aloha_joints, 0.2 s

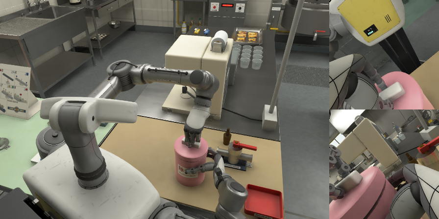R joints 24 57 -60 132 -16 -23 147, 484 -34 112, 1 97 -26, 100 -1 0, 104, tips 7 -26 126, 25 103 136, 7 102 136, -11 101 132. L joints 91 36 -65 101 136 -92 -80, 470 -16 198, -2 0 -100, 98 21 -2, 9, tips 16 -33 134, 17 -67 136, 7 -49 67, -11 -47 60. Torso joints 684. Base. Camera -130 -356 854, 64 49 -59, 59 -81 -4
[1.597, 0.620, -1.133, 1.754, 2.374, -1.609, -1.400, 0.09, 0.016, -0.033, 0.134, 0.017, -0.067, 0.136, 0.007, -0.049, 0.067, -0.011, -0.047, 0.060, 0.422, 0.992, -1.041, 2.306, -0.281, -0.407, 2.557, 1.00, 0.007, -0.026, 0.126, 0.025, 0.103, 0.136, 0.007, 0.102, 0.136, -0.011, 0.101, 0.132, 0.684, 0.000, 0.000, 0.000]

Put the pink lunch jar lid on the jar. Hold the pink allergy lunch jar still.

[1.598, 0.619, -1.133, 1.754, 2.374, -1.609, -1.400, 0.09, 0.016, -0.032, 0.133, 0.016, -0.066, 0.136, 0.007, -0.049, 0.068, -0.011, -0.046, 0.060, 0.418, 0.992, -1.036, 2.304, -0.285, -0.398, 2.556, 0.95, 0.000, -0.006, 0.131, 0.024, 0.079, 0.137, 0.006, 0.083, 0.134, -0.011, 0.096, 0.132, 0.684, 0.000, 0.000, 0.000]
